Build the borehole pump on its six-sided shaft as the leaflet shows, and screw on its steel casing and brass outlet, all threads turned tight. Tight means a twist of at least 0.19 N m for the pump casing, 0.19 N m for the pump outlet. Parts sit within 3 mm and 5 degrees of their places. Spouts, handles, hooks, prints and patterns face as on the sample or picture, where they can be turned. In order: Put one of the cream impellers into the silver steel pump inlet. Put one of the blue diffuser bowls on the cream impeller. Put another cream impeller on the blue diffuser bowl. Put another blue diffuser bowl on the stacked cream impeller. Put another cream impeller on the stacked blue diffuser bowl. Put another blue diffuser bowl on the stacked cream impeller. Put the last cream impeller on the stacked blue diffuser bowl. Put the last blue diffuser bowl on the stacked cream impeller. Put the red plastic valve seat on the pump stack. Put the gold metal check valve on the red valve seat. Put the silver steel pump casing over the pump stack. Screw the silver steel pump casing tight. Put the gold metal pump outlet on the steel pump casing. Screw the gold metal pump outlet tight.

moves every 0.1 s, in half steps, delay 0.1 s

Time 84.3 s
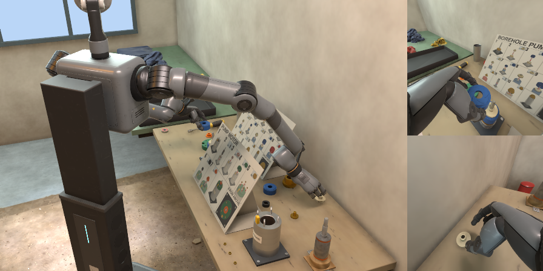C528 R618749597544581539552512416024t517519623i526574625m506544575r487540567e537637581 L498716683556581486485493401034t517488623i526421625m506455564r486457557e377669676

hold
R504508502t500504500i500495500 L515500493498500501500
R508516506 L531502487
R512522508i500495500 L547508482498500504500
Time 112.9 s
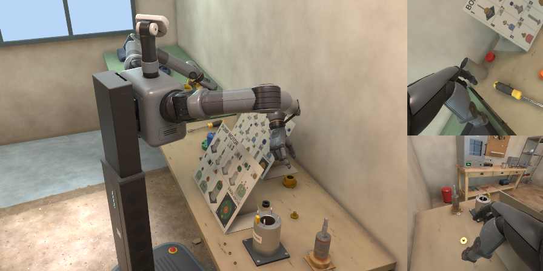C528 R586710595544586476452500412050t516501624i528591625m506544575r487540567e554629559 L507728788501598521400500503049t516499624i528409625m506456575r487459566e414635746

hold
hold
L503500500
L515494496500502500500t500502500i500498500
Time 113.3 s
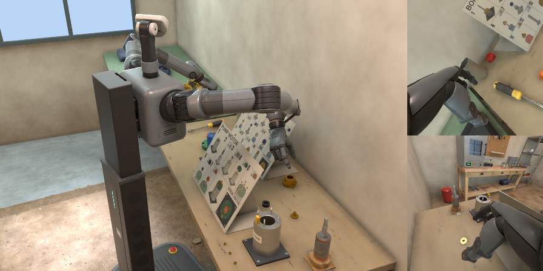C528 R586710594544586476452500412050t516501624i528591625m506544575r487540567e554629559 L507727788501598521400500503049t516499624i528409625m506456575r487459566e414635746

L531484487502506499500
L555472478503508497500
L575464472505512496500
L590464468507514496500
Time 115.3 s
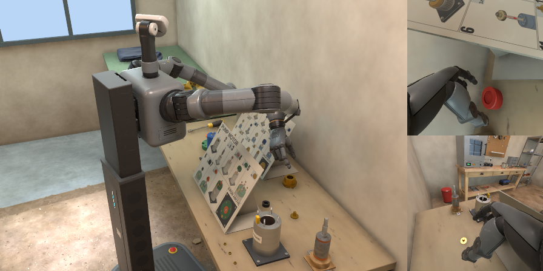C528 R586710595544586476452500412050t516501624i528591625m506544575r487540567e554629559 L566750765519593531408506540052t516501623i528408625m506456575r487459566e461662739

hold
hold
L502510499t501497500i500504500
L504522499502502499500t500495500i499505500
L504532499t500499500i500502500
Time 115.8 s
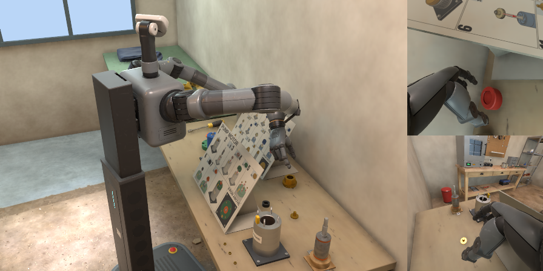C528 R586710595544586476452500412050t516501624i528591625m506544575r487540567e554629559 L566752764520593531409506540048t517498624i527411625m506456575r487459566e461665738

L503534500t500495500i499506500m500500499r500500499
L500530500t500498500i500501500m500499500r500501500
L500522500t500496500i499504500m500500499
L500518500t500499500i500498500m500500501r500500501
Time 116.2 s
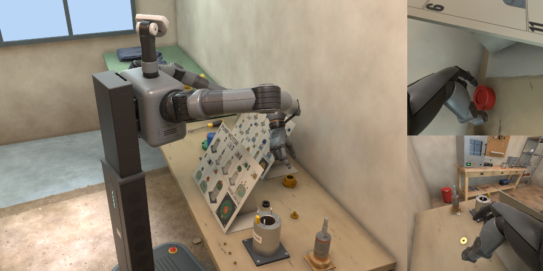C528 R586710595544586476452500412050t516501624i528591625m506544575r487540567e554629559 L567758764520593531409506541044t517495624i527414625m506456575r487460566e463669736

L500514500t500501500
Lt500501500
L500502500
hold
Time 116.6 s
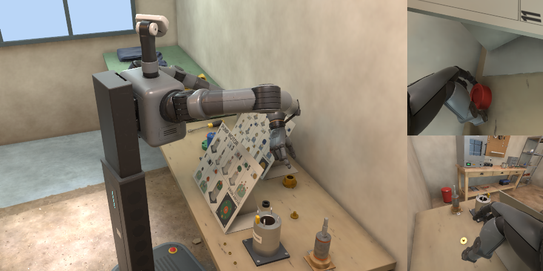C528 R586710595544586476452500412050t516501624i528591625m506544575r487540567e554629559 L567760764520593531409506541044t517495624i527413625m506456575r487460567e464672734

hold
Lt500498500i500504500
L500498497t500493500i499506500
Lt500490500
Li499505500
Lt500503500i500501500
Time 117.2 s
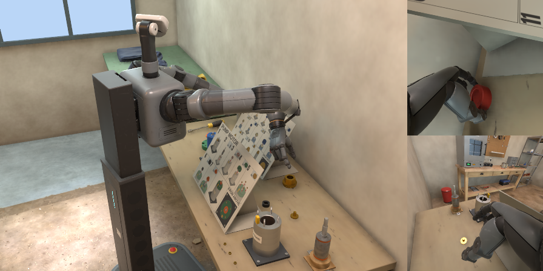C528 R586710595544586476452500412050t516501624i528591625m506544575r487540567e554629559 L567760764520593531409506541036t517489624i527418625m506456575r487460567e464672734

Lt501500500i500506500m500500499r500500499
Lt501493499i499510499m500500497r500500497
L500498500t501487499i499513499
L500488500m500500497r500500497
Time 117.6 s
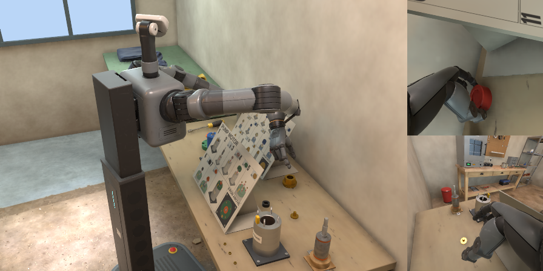C528 R586710595544586476452500412050t516501624i528591625m506544575r487540567e554629559 L567760764520593531409506541035t517489624i527420625m506456574r487460566e464672734

L497474500t501486499i499514498m500500497r500500497e494470515
L480456504500504500500m500500497r500500497e476458530
L457446507500512500500m500500497r500500497e451458541
L428456513500520500500m500500497r500500497
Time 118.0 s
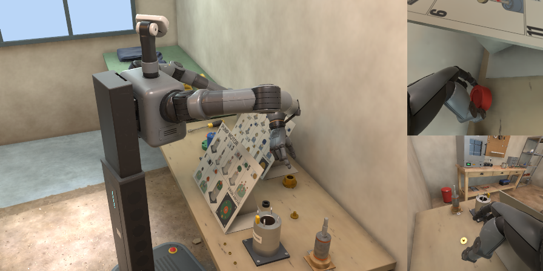C528 R586710594544587476452500413050t516501624i528591625m506544575r487540567e554629559 L564753765521593531410506543034t516489623i526421625m506456570r487460561e458664740

L405470516500526500500
L396478518498528501500m500500497r500499497
L398478514498530501500
L403476492500534500500m500500497e415486513
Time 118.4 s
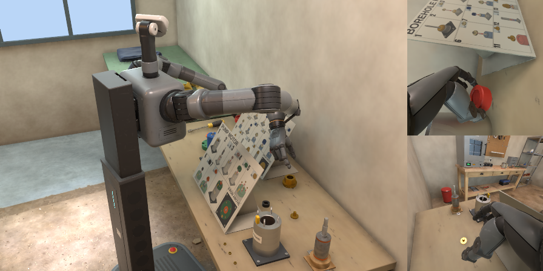C528 R586710595544586476452500412050t516501624i528591625m506544575r487540567e554629559 L547747767525593527418506557034t516489623i526421625m506456567r487459558e441662746

L412476466500536500500m500499498r500499499e424478508
L437480436498534501500e447478505
L460484411498534501500
L479488398498532501500
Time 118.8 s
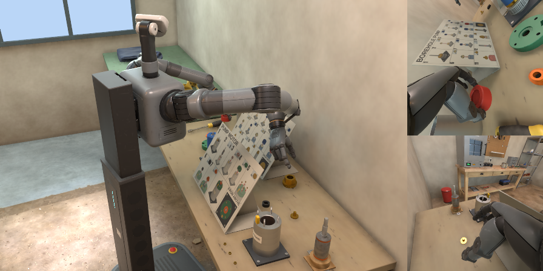C528 R586710595544586476452500412050t516501624i528591625m506544575r487540567e554629559 L529743760531593520434506575034t516489623i526421625m506455564r487458557e425658748

L487490396498530501500
L493494394500530500500
L498496393500530500500
L503496394498530501500e517500502
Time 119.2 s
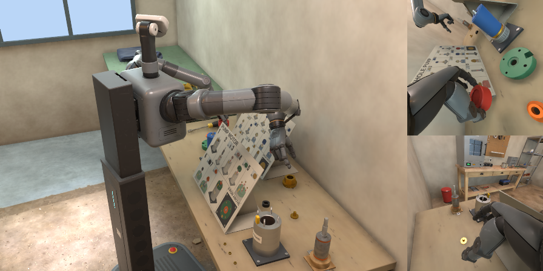C528 R586710594544586476452500413050t516501624i528591625m506544575r487540567e554629559 L526740738535593512454506588034t516489623i526421625m506455564r486458556e421656748

L506496397498528501500t503485499r500499500e527502501
L507498401500526500500e528506500
L506498410500524500500e530510499
L504498432498520501500e527510498
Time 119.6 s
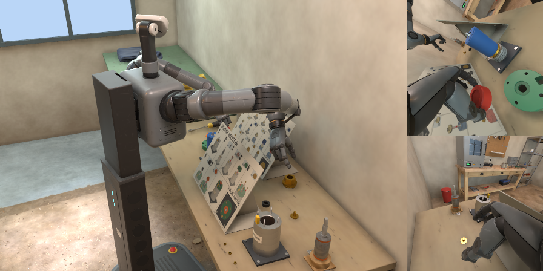C528 R586710594544586476452500413050t516501624i528591625m506544575r487540567e554629559 L527740712537593504476505597034t516489624i526421625m506455564r486457556e428657748

L503500456497512500500
L503498479499506498500
hold
hold
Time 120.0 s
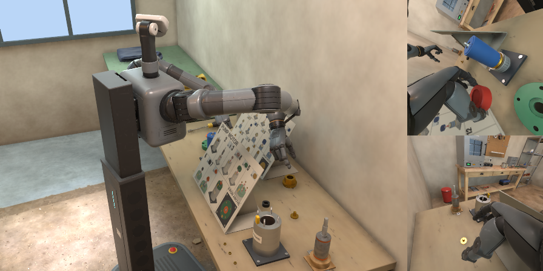C528 R586710594544586476452500412050t516501624i528591625m506544575r487540567e554629559 L528740704537593500484506598034t516489624i526421625m506455564r486457556e431659748

L498500501
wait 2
R500496500 L500496500
R500488500e500488500 L500486500e500486500
R500474500e501472502 L500472500e503470500
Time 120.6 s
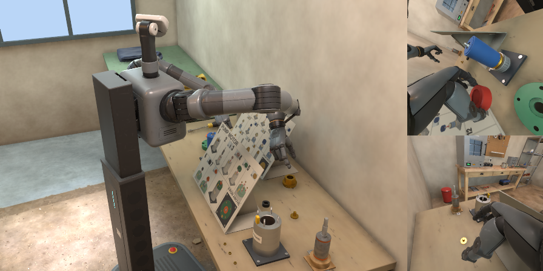C528 R586710595544586476452500412050t516501624i528591625m506544575r487540567e554629559 L527739704537593500484506599034t516489624i526421625m506455564r486457556e430658748

R499460498e500460500 L500462500e500460500
R499452498e499456498 L499452498e498456501
R498448501e497456497 L499448498e497454500
R498454501e499458498 L500454500e500458500
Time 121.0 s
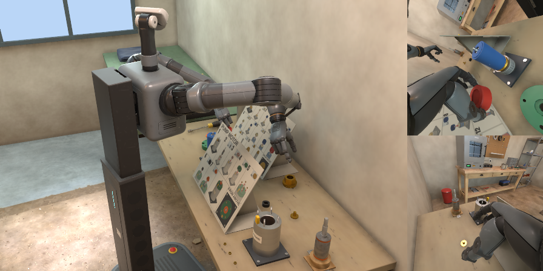C528 R586701594544586476452500412050t516501624i528591625m506544575r487540567e554621558 L527731704537593500484506599034t516489624i526421625m506455564r486457556e430650748

R500460500e500460500 L500460500e500460500
R500462500e500462500 L500462500e500460500
R500462500e500462500 L500462500e500462500
R499462498e500462500 L500462500e500462500
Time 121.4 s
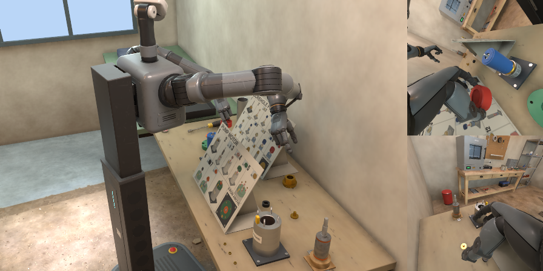C528 R586692595544586476452500412050t516501624i528591625m506544575r487540567e554612558 L528721704537593500484506599034t516489624i526421625m506455564r486457556e430641748

R499462498e500462500 L499462498e500462500
R500462500e501462502 L499462498e500462500
R500460500e501460502 L500460500e500460500
R500460500e501458502 L500460500e500460500
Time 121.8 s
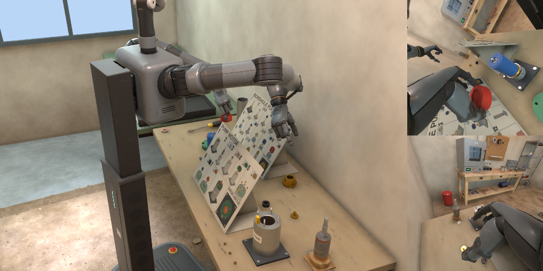C528 R586683594544586476452500412050t516501624i528591625m506544575r487540567e553604558 L527713704537593500484506599034t516489624i526421625m506455564r486457556e430632748

R500468500e503462503 L500468500e502462499
R500482500e504474505 L498482501e503474500
L498494501
hold
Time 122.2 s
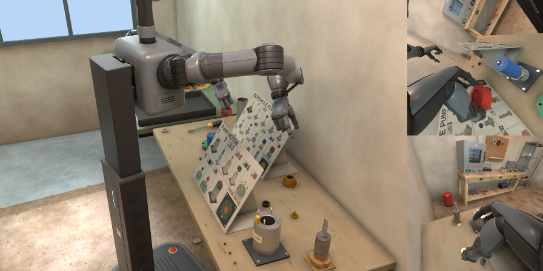C528 R586676594544586476452500413050t516501624i528591625m506544575r487540567e554596559 L527706704537593500484506599034t516489624i526421625m506455564r486457556e431625748

hold
hold
hold
L496504485500502500500
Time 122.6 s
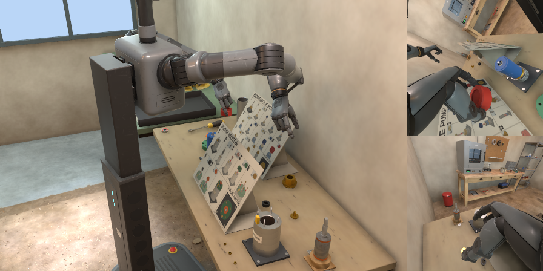C528 R586677595544586476452500412050t516501624i528591625m506544575r487540567e554596559 L527706704537593500484506599034t516489624i526421625m506455564r486457556e431625748

L492510468
L486518445500504500500
L479524427500508500500
L477526418500508500500
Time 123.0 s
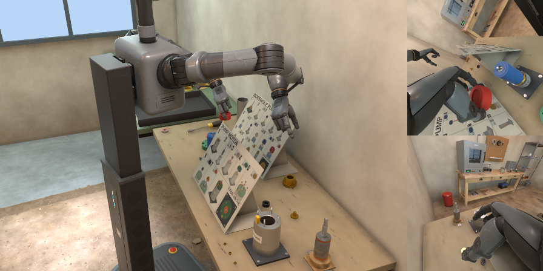C528 R586676595544586476452500412050t516501624i528591625m506544575r487540567e554596559 L525709695537593499487506599034t516489624i526421625m506455564r486457556e432626747

L478524423500508500500
L484518443500506500500
L490512466500504500500
L493506482
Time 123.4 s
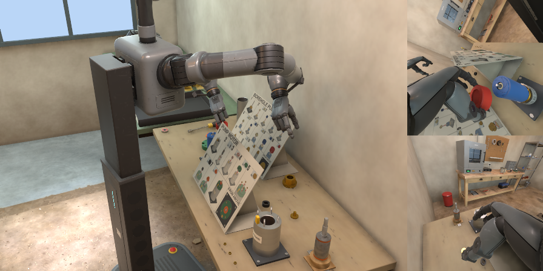C528 R586676594544586476452500412050t516501624i528591625m506544575r487540567e554596559 L521714680536593498492506599034t516489624i526421625m506455564r486457556e435630746

L496502493
hold
hold
L500500500
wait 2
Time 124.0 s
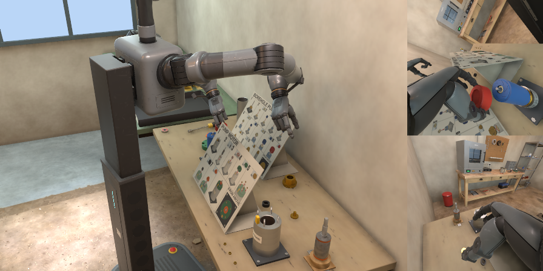C528 R586676595544586476452500412050t516501624i528591625m506544575r487540567e554596559 L521715679536593497492506600034t516489624i526421625m506455564r486457556e436631746

R499514496500504500500t501502500i500497500 L487500497
R499534493502508499500t500508500i499492500 L475502498
R500560490503514497500t500511500i499488500 L460504499
R499582486502520496500t500511500i499488500 L453506497498500501500e473488504
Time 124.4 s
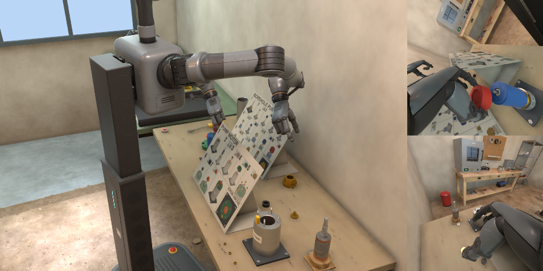C528 R586684593543586474446501416040t517508624i527583625m506544575r487540567e555599560 L515715678536593497492506600034t516489624i526421625m506455564r486457556e432631746

R499594483502524496500t500510500i499495500 L466516497
R500598482505524496500t500507500i499495500 L483526498
R500600482505524496500t500499500 L494524499
R500602482505524496500t500497500i500498500 L499518498
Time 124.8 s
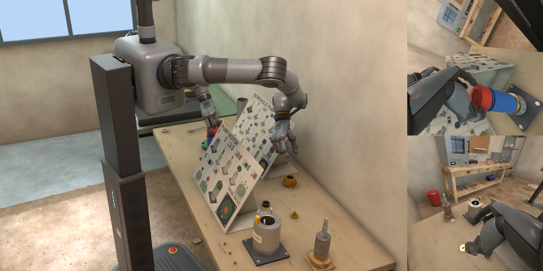C528 R586703590541586468433504426027t517517624i526576625m506544575r487540567e558608564 L510719678536593496492507599034t516489624i526421625m506455564r486457556e429631747

R500602482505524496500t500502500i500499500e506556526 L500512500
R500600482505526496500t501505499i500495499r500500499 L500510500
R500598482505526496500t500502500i500499500r500499500 L500506500
R500598482505524496500t500501500i500501500r500499500 Lt504486499
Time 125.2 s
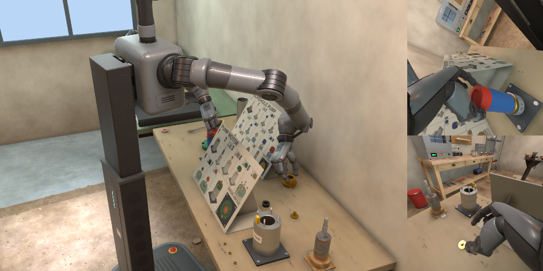C528 R587726585536585462420508441024t517518623i526572625m506544575r487540566e559621570 L511722678536593496492507599034t516489624i526421625m506455564r486457556e430632746

R502596483505522496500r500500501
R500586484503520495500t500501500
R500562487502514496500
R501536494502508499500
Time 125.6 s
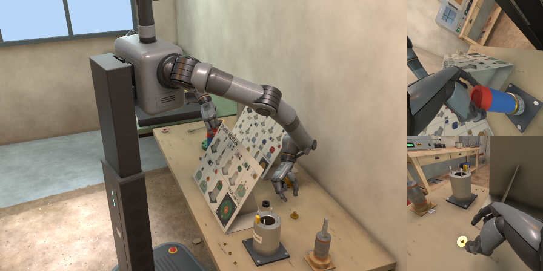C528 R587746582532585458411511456025t517518624i526574625m506544575r487540567e556638575 L511721678536593497492507600034t517489624i526421625m506455564r486457556e430632746

R502516499502504499500
R499508498
hold
R500500500
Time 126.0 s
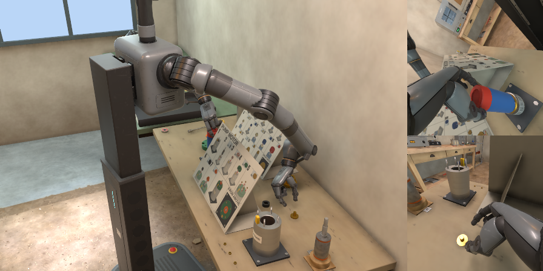C528 R587749581531585458410512458025t517518624i526574625m506544575r487540567e555642576 L511721678536593497492507600034t517489624i526421625m506455564r486457556e430632746

hold
hold
L500500500
hold
hold
Lt502486499
L500500500
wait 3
R505506496t500503500i500497500 L500502500t501490499i499509499
R510514490t500505500i500495500 L498504501t500497500i500503500
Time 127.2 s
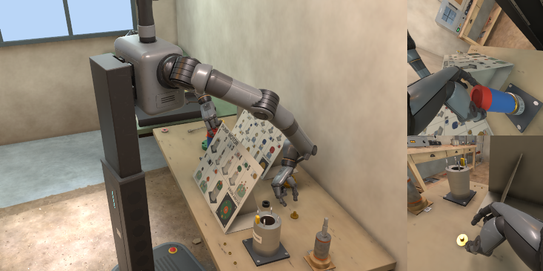C528 R587749581531585458410512458025t517518624i526574625m506544575r487540567e555642576 L511721678536593497492507599034t517489624i526421625m506455564r486457556e430632746

R511518488t500505500 Lt500501500i500499500
R510520490t500504500i500495500 L497500500t501501500i500499500
R508522488t500504500i500495500 L493488501t501502500i500499500
R510522487t500504500 L488470502t500502500i500498500
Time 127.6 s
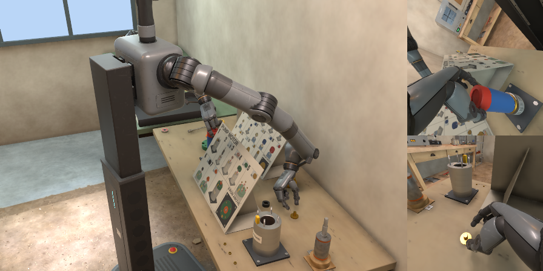C528 R589753579531585458410512458017t517523624i525569625m506544575r487540567e553646578 L510722678536593497492507599037t516490624i527419625m506455564r486457556e430632746

R507520489503500500500t500501500i500499500r500500499 L484450508500494500500t500506500i501493500m500501502r500501502
R506518492t500505499i499495499m500500499r500500498 L482444520498488501500t500511500i501488500m500501506r500502506
R505514493t500501500i500499500m500500501r500500499 L494462536496478501500t500514500i501485500m500500506r500503507
R503512495t500505499i500495499m500500499r500500499 L508484550493468501500t500509500i501490500m500500506r500501506
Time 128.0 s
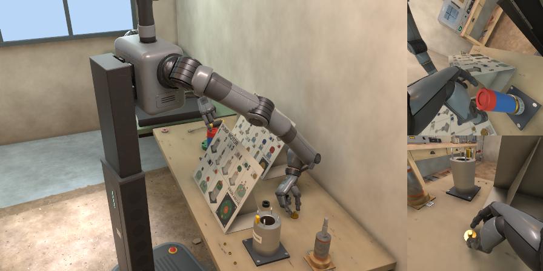C528 R591758576530586459410512459011t517527623i525564625m506544574r487540566e551651580 L507712680536593498488507599046t517497624i527412625m506456566r487458559e424626747

Rt499500500i500502500m500500501r500500501 L512496555493464504500m500500505r500500504
L513496557493464504500m500501504r500500503
Rt500498501i500503501 L512496555494464502500
L512496555494464502500
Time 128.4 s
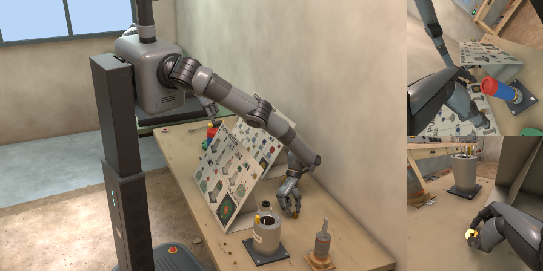C528 R591759576531586459410512459009t517529623i525564624m506544575r487540566e550653581 L509710692534594502462512592060t517506624i528402625m506456573r487459566e416622747

L512496555493464501500m500500501
L512496555493464501500
L511496558494464502500
L511494558494464502500
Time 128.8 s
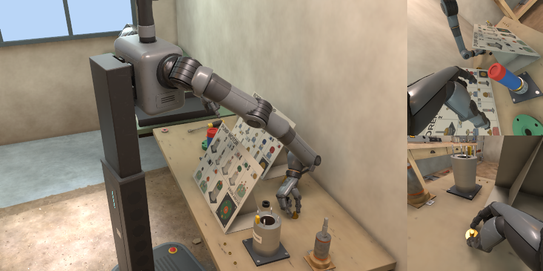C528 R591759576531586459410512459011t517528624i525565625m506544575r487540567e550653581 L512709704531595506438515577060t517506624i528402625m506457575r487460566e410623746

L512494555494464502500
L512496555494464502500
L513496554494462502500
L514498555494462502500
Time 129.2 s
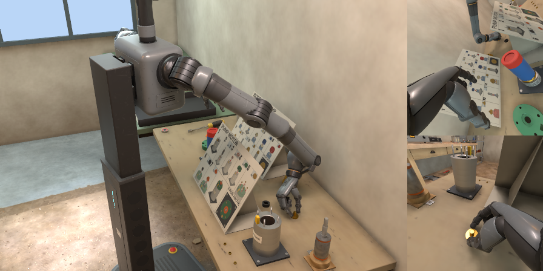C528 R591759576531586459410512459011t517528624i525565625m506544575r487540567e550653581 L514708717527596510419517557060t517506624i528402625m506457575r487460566e404627744

L517500556493464501500
L520500553493464501500
L522504552494464502500
L525506552494464502500
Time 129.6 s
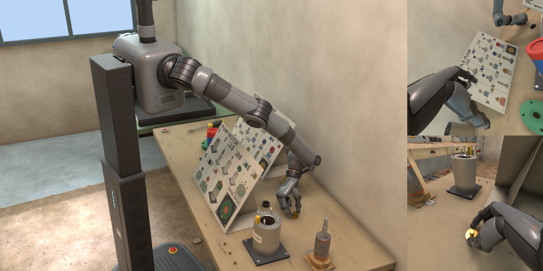C528 R591759576531586459410512459011t517528624i525565625m506544575r487540567e550653581 L518708731521597511405518527060t517506624i528402625m506457575r487460566e402637740

L528508550494464502500
L529508548496462501500
L529508548496462501500
L529510548494464502500
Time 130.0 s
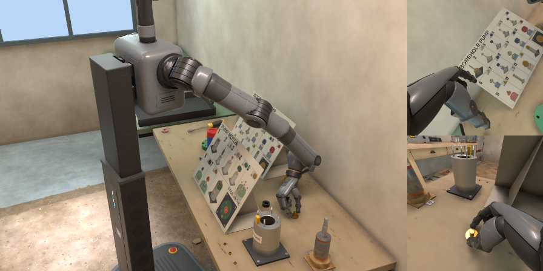C528 R591759576531586459410512459011t517528624i525565625m506544575r487540567e550653581 L524709741517598512401517502060t517506624i528402625m506457575r487460566e404646738

L531508550494464502500
L531508550494464502500
L529508551494464502500
L528510550494464502500
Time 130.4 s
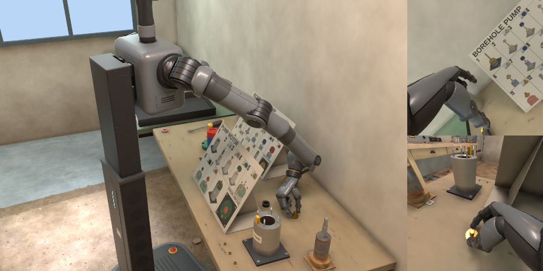C528 R591759576531586459410512459011t517528624i525565625m506544575r487540567e550653581 L530711752512599511405515474060t517506624i528402625m506457575r487460566e412655735

L528508550496464501500
L528508550495464504500e552516494
L529508548494464502500
L531508550494464502500
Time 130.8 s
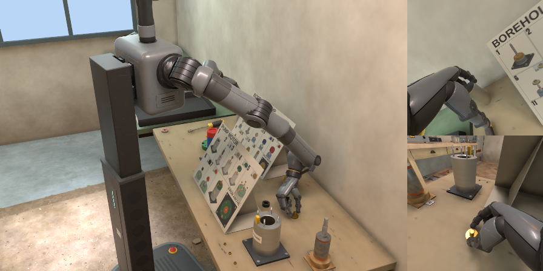C528 R591759576531586459410512459011t517528624i525565625m506544575r487540567e550653581 L536714763507599509415510448060t517506624i528402625m506457575r487460566e423660733

L529508551494464502500
L528508550494464502500
L528508550494464502500
L529508551496464501500
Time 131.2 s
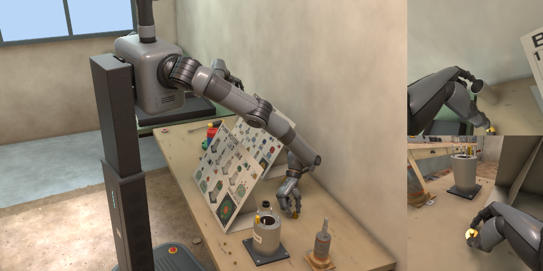C528 R591759576531586459410512458011t517528624i525565625m506544575r487540567e550653581 L543716775503600504436505424060t517506624i528402625m506457575r487460566e440662730

L528508550497466503500
L524508545497468503500
L518504532496476501500
L511502520498486501500
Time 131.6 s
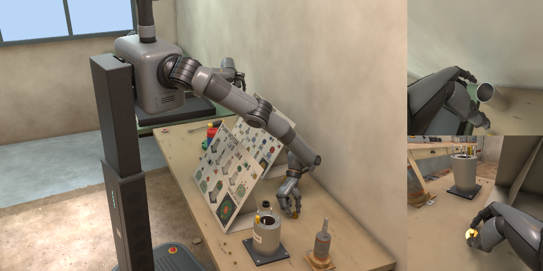C528 R591759576531586459410512459011t517528624i525565625m506544575r487540567e550653581 L548718784500600501455501411060t517506624i528402625m506457575r487460566e453659727

L503500510500494500500
L501500504
L500498503500498500500
L500500500
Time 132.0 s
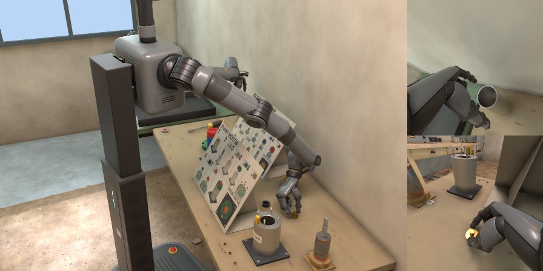C528 R591759576531586459410512459011t517528624i525565625m506544575r487540567e550653581 L550718787500600500461500408060t517506624i528402625m506457575r487460566e459657726

hold
hold
hold
Rt500507500i499494500
R499500498
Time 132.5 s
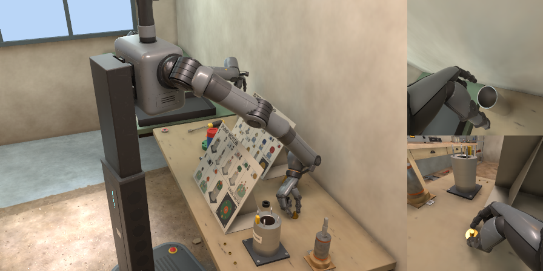C528 R591759576531586459410512459011t517528624i525565625m506544575r487540567e550653581 L550718787500600500462500408060t517506624i528402625m506457575r487460566e459657726

Rt500507500i499494500
Rt500506500i499494500
Rt500501499i500496499
Rt501505498i500494498m500500499r500500499
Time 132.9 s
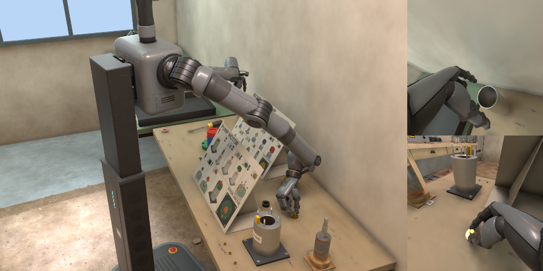C528 R591759576531586459410512459001t517534624i525559626m506544575r487540567e550653580 L550718787500600500461500408060t517506624i528402625m506457575r487460566e459657726

Rt501510497i499490496m500500497r500500497
Rt502514496i499489495
Rt502513496m500500497r500500497
Rt502513496i499488495m500500497r500500497
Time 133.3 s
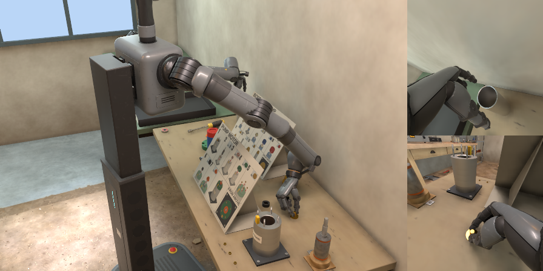C528 R591759576531586459410512459000t516535624i524557625m506544573r487540564e550653581 L550718787500600500461500408060t517506624i528402625m506457575r487460566e459657726

Rm500500497r500500497
Rt503512496m500500497r500500497 Li500499500m500500504
Lt500503499i500496499m500494522
Rm500500497r500501497 Lt500505499i501494499m500471543
